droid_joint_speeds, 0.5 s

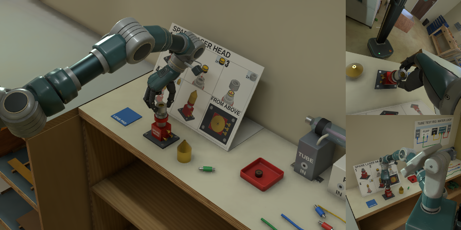R joints -65 142 5 53 -3 91 29, 515 -404 133, 1 0 -100, -57 82 -1, 31, tips 15 23 124, 24 69 126, 7 69 125, -10 40 66, -22 39 59. Torso joints 729. Base. Camera -966 -790 1222, 78 18 -59, 24 -97 1

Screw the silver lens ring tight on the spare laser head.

[0.36, -0.28, -0.12, 0.45, 0.28, -0.67, 0.88, 0.87, 0.009, 0.067, -0.033, -0.006, -0.033, -0.015, -0.002, -0.028, -0.017, 0.000, 0.000, -0.006, 0.000, 0.000, -0.006, -0.002, 0.000, 0.000, 0.000]
